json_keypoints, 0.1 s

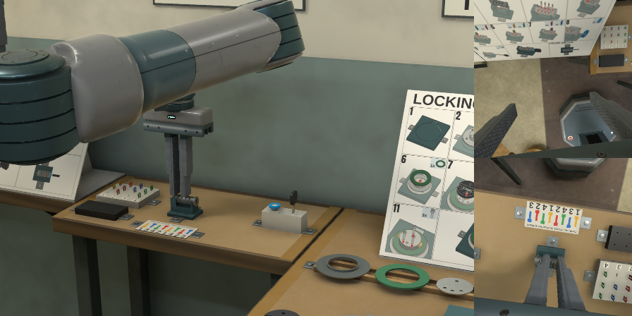R 690 -130 56, -1 0 -100, 9 100 0, 13. L 613 272 306, 0 0 -100, 0 -100 0, 128. Camera -634 -754 590, 89 34 -31, 35 -94 -2
{"right": {"points": [691.6, -130.6, 175.6, 688.7, -146.5, 55.6, 691.6, -113.8, 55.6]}, "left": {"points": [613.3, 272.0, 426.1, 613.2, 197.9, 306.2, 612.9, 345.9, 306.0]}}

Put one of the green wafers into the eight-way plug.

{"right": {"points": [693.6, -119.8, 184.6, 690.9, -135.5, 64.5, 693.8, -102.8, 64.7]}, "left": {"points": [613.3, 272.1, 426.0, 613.3, 197.8, 306.2, 612.8, 345.8, 305.9]}}
